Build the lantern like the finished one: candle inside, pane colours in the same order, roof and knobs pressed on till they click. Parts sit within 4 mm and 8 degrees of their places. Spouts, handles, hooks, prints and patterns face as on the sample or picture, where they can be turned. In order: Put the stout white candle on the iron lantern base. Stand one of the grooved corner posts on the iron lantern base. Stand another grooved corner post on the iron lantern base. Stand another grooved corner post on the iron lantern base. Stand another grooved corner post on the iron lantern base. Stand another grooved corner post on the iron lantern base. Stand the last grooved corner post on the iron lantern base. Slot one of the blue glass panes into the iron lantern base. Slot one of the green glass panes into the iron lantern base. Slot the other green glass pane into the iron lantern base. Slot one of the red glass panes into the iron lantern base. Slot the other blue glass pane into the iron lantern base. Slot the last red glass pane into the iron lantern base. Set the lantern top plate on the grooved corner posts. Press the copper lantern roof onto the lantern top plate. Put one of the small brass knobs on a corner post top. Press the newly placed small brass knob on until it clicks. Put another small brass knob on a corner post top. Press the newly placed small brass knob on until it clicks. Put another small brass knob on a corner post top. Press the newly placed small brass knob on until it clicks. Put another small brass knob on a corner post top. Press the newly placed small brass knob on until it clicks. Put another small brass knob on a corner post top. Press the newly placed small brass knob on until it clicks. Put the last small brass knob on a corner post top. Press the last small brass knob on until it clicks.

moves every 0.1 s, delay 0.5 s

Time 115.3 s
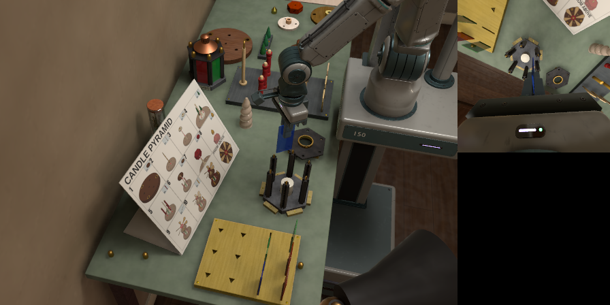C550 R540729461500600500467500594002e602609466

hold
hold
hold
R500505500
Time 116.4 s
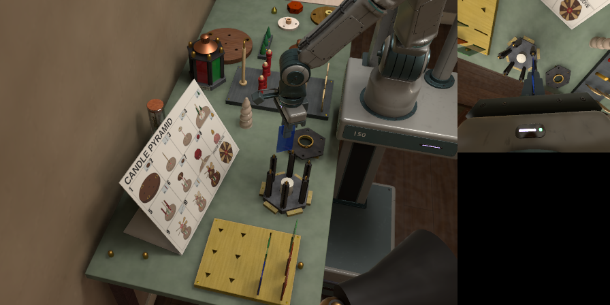C550 R540734464500600500472500596002e600611464

R500505500
R500504500
hold
hold
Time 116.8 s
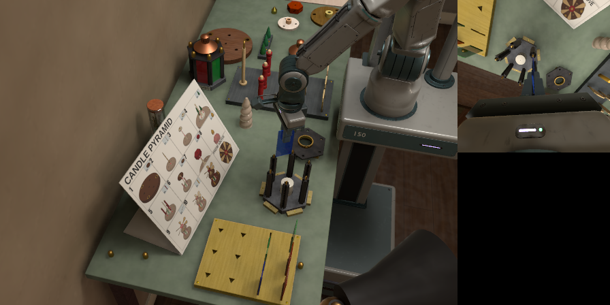C550 R540738464500600500472500596002e597613461

hold
R500512500
R500524500
R500535500
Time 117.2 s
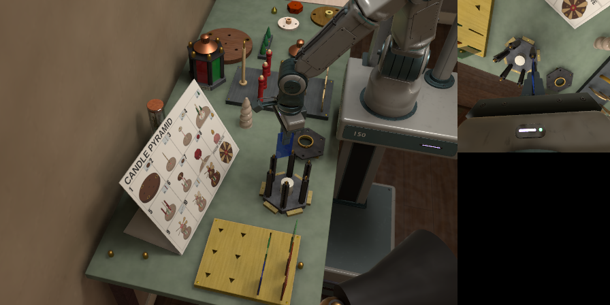C550 R540740464500600500472500596002e595614460

R500539500
R500539501
R500535501
R500526500
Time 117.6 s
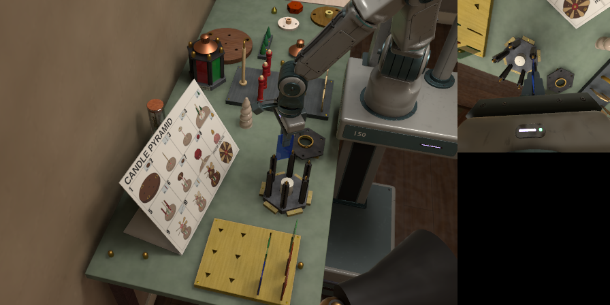C550 R540742464500600500472500596002e594614459

R501516500e486510498
R500506500
hold
R500500500
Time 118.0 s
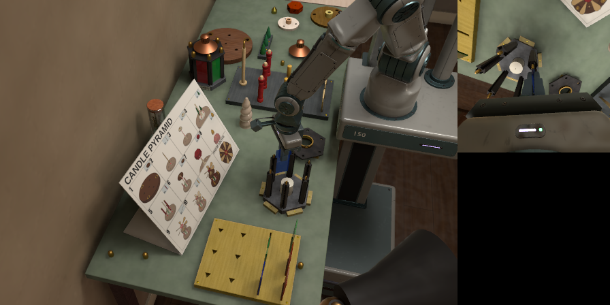C550 R540760464500600500472500596002e582622455

hold
R500500500500500500516
hold
hold
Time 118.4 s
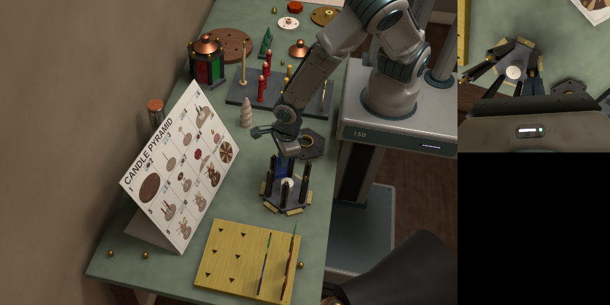C550 R540765464500600500472500596002e575626454

hold
R500498500
R500486500
R500473499
R501462498500499500500
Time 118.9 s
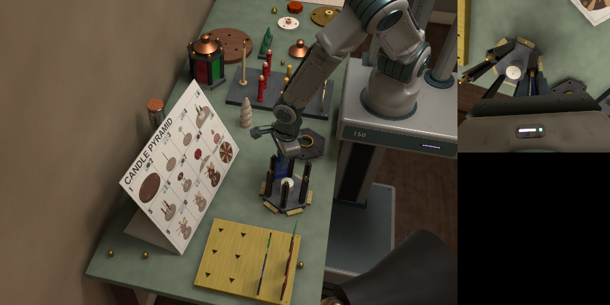C550 R540765464500600500472500596018e575626454

R501460494500497500500
R501469484500492500500
R502482473500486500507
R502492465500482500500
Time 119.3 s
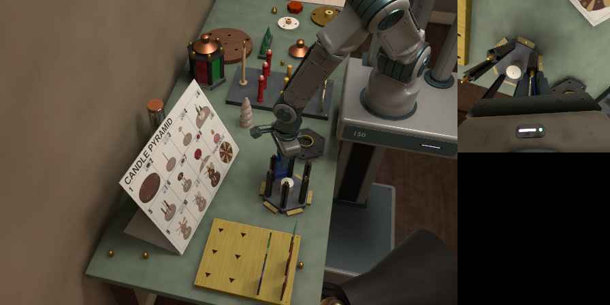C550 R540763464500600500472500596018e577625454

R502497462500480499500
R502500463500480500500
R503502464500481500500
R503503469500484500500e505507487
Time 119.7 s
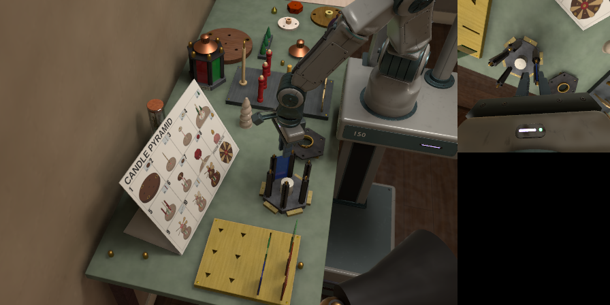C550 R540748461500600500467500594018e590617457

R502502476500487500500
R501502483500491500500
R500502486500492500500
R501503480500490500500
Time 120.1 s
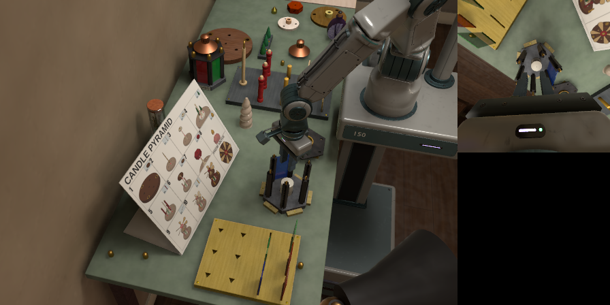C550 R541746446500600500443500582025e594618453

R502504472500486500500
R503505466500482500500
R502506464499481500500
R502508462499480500500
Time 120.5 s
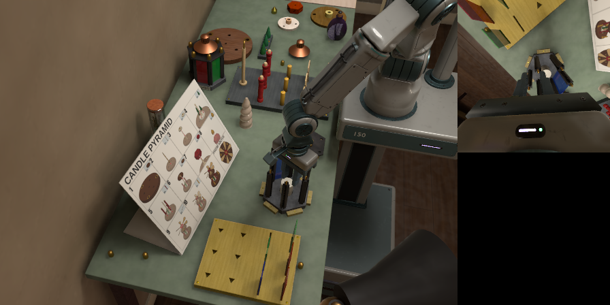C550 R542747435500600500428500570025e596620449

R502511463500481500500
R503517468500484500500
R502523476500487500500
R501530487499492500500e490521483
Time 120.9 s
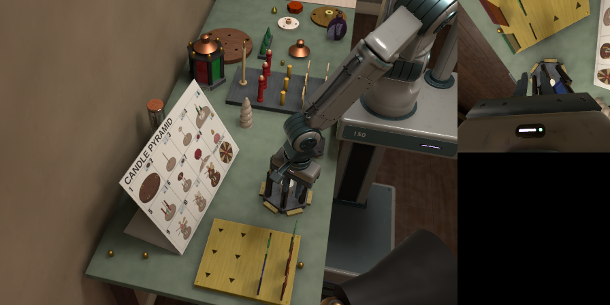C550 R543749425500600501416499554025e596623445

R500535495
R500530500
R500519501
R500508501
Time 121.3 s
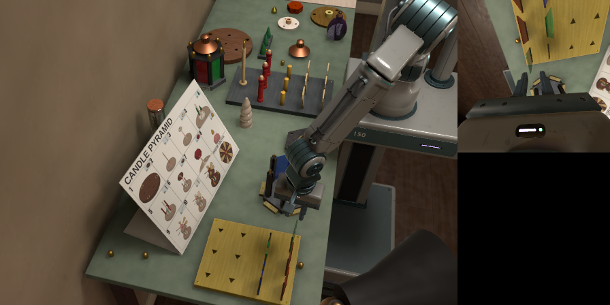C550 R543754410500600501405500531025e594629438

R500502500
hold
hold
hold
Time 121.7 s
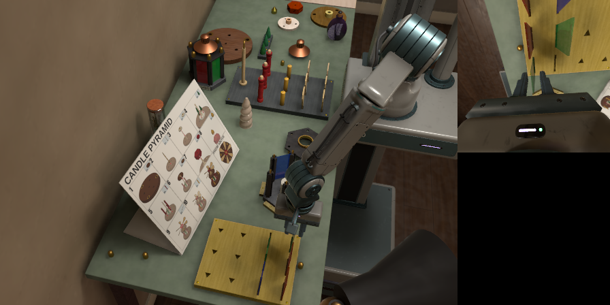C550 R544767406500600500403500524025e590638432

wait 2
R500501500
R499501500500500500475
hold
R500500501
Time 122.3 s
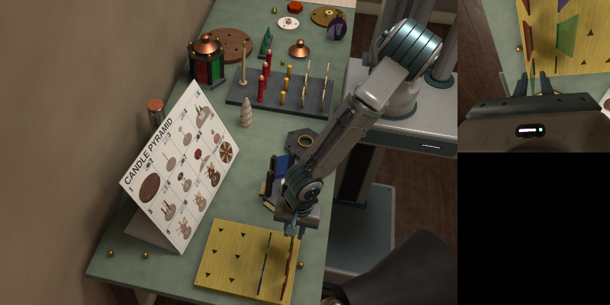C550 R544769406500600500403500524025e588639432

hold
R500498500
R500487500
R500474501501499500500
R501460506500496500500
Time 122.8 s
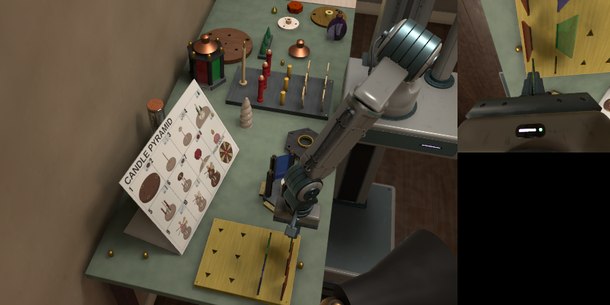C550 R543769406500600500403500524002e588639432

R502453513500493500500
R504453522500488500500
R505458529501484500500
R505465533501482499500
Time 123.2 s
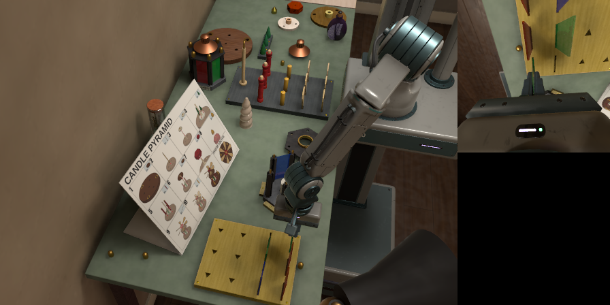C550 R543766406500600500403500524002e589638432

R504471534500482499500
R504477533500482499500
R505481530500483500500
R504485524501486500500
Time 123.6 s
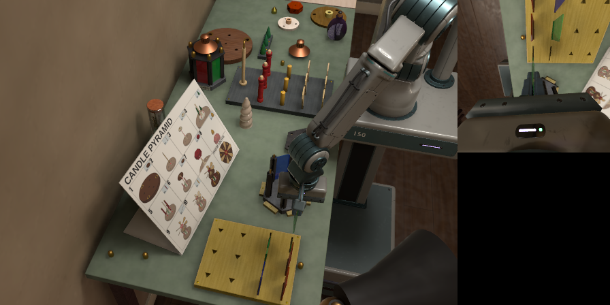C550 R544749411499600500401499514002e595625443

R503489519501489500500
R502493514500492500500
R502494513500493500500
R503491519500490500500
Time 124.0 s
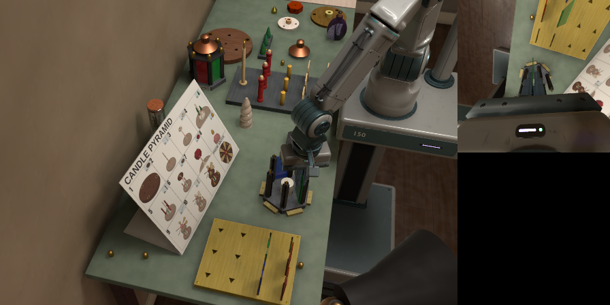C550 R547736427500600500401500485002e597614458

R504489526500486500500
R505488531500483500500
R505489534500482500500
R505492534501481500500
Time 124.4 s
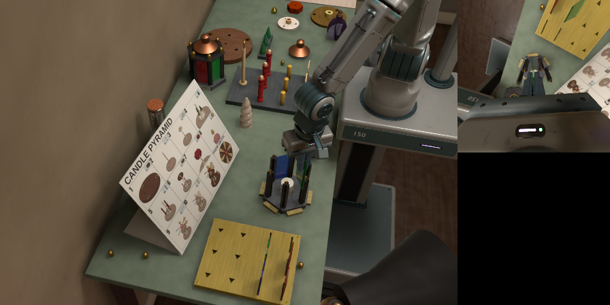C550 R548732434500600500404500470002e599610467

R505497533501482500500
R504506528500484499500
R503513522500487499500
R502516514
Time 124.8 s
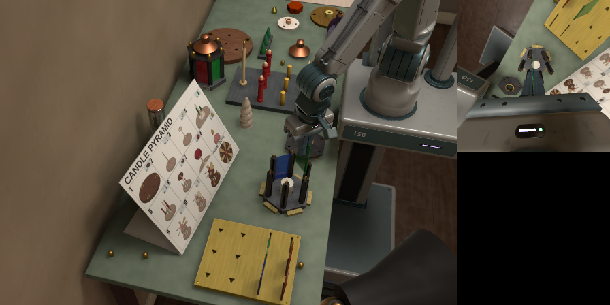C550 R550727445500600500413500451002e602606476

R501513506501497500500
R500507501
R500503500
hold
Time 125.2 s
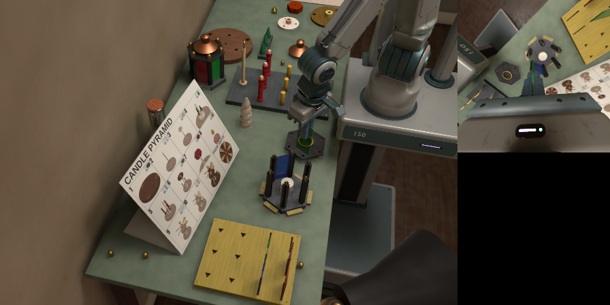C550 R552727458500600500427500431002e604604485

hold
hold
hold
hold
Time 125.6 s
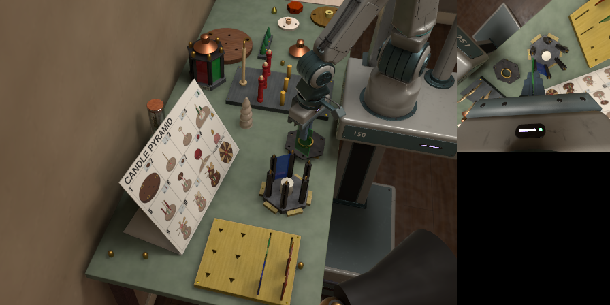C550 R552732460500600501431501428002e602605483

R500505500
R499510500
R499512500
R500511499e495504489
R501509500e496503490
R500508499
R499507500
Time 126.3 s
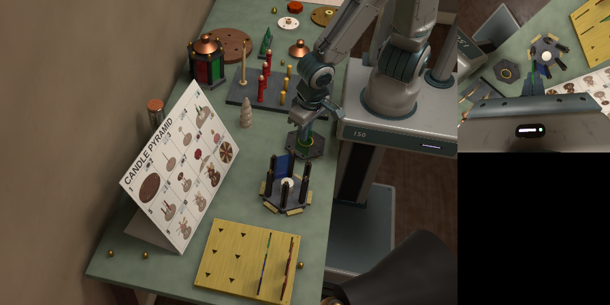C550 R552733461500600501430501428002e601605482

R500506500
R500505500
R500504500
hold
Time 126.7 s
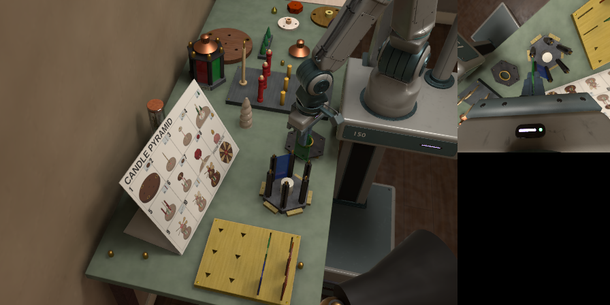C550 R552738460500600501431501428002e598606478

R500500500499500500500
hold
hold
R500512500
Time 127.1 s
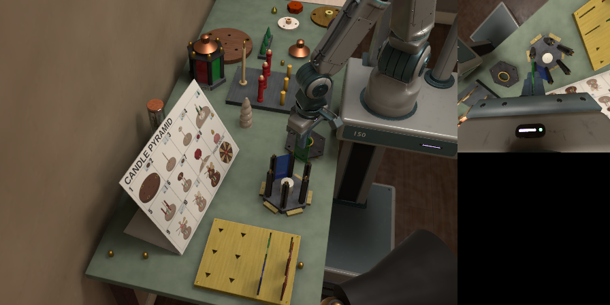C550 R552740460500600501431501428002e596607476

R501525500
R500536500
R500539500
R500539501
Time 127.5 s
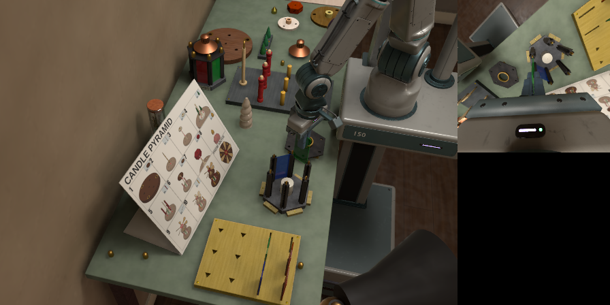C550 R552741460500600500431500428002e596608476

R500535500
R500525500
R500515500
R500506500
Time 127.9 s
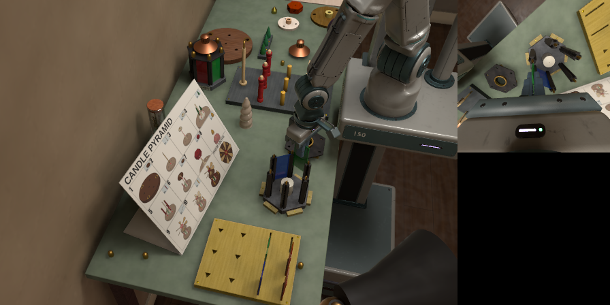C550 R552752460500600500431500428002e588611471

R500502500
hold
hold
R500500500500500500516
